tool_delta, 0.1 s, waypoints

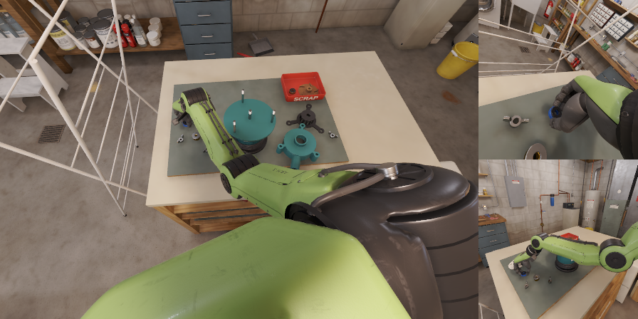R -214 659 505, 0 100 1, -66 -1 75, 23, tips 15 27 124, 23 66 125, 6 66 125, -10 42 58. Base. Head -24 63. Camera 694, 0 89 45, 100 0 0

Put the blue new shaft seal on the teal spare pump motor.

R499497476500500500486t500507498i500497499m500497499r500500500 B501500500 E503499
